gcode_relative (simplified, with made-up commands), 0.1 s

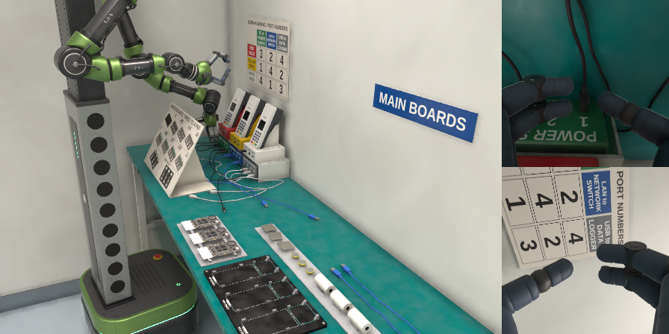R 388 -231 1263, 98 -4 20, -20 1 98, 21, tips 0 -20 129, 12 18 131, -12 19 131. L 459 85 842, 6 -1 -100, 19 98 0, 21, tips 0 19 129, 12 -19 131, -12 -19 131. Base. Camera -471 -1793 1557, 48 79 -38, 85 -52 0

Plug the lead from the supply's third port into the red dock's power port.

T1 G91 G1 X0.0 Y0.0 Z0.0 A0.0 B0.0 C0.0 S20.9
